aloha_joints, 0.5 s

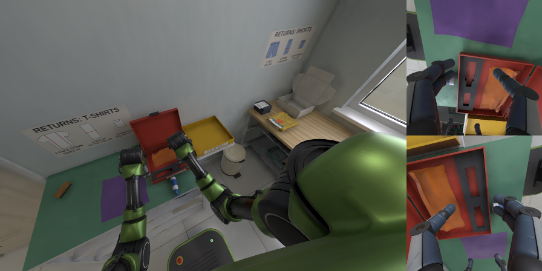R joints -16 14 107 -13 -82 -162, 575 -105 912, 0 1 -100, -100 7 0, 69, tips 0 -44 146, 12 43 147, -12 42 147. L joints -16 14 106 -13 -82 -163, 577 99 913, 0 1 -100, 100 7 0, 69, tips 0 44 146, 12 -43 147, -12 -43 147. Torso joints 612. Base. Camera 106 -41 1615, 59 -29 -75, -44 -90 0
[-0.284, 0.241, 1.857, -0.227, -1.434, -2.840, 0.55, 0.000, 0.044, 0.146, 0.012, -0.043, 0.147, -0.012, -0.043, 0.147, -0.285, 0.236, 1.863, -0.224, -1.432, -2.835, 0.55, 0.000, -0.044, 0.146, 0.012, 0.043, 0.147, -0.012, 0.042, 0.147, 0.612, 0.000, 0.000, 0.000]

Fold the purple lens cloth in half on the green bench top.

[-0.287, 0.243, 1.854, -0.229, -1.434, -2.837, 0.55, 0.000, 0.044, 0.146, 0.012, -0.043, 0.147, -0.012, -0.043, 0.147, -0.282, 0.236, 1.861, -0.221, -1.430, -2.837, 0.55, 0.000, -0.044, 0.146, 0.012, 0.043, 0.147, -0.012, 0.043, 0.147, 0.612, -0.019, 0.133, -0.013]
